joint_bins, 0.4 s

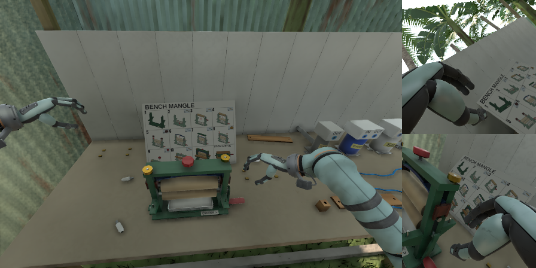R joints 19 51 -2 122 97 -73 35, 447 -201 180, 3 50 -87, 86 43 28, 41, tips 13 13 104, 18 66 105, 3 66 105. L joints 38 72 -7 87 144 -57 -31, 563 330 342, 43 -56 -71, -50 50 -71, 36, tips 13 -15 104, 18 -64 105, 3 -63 105. Torso joints 273. Base. Camera 133 -7 577, 81 -7 -58, -8 -100 1

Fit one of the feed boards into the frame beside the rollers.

109 111 135 118 132 143 94 129 128 128 128 128 128 128 128 128 128 128 128 128 128 128 128 128 114 128 128 128 128 128 128 128 128 128 128 128 128 128
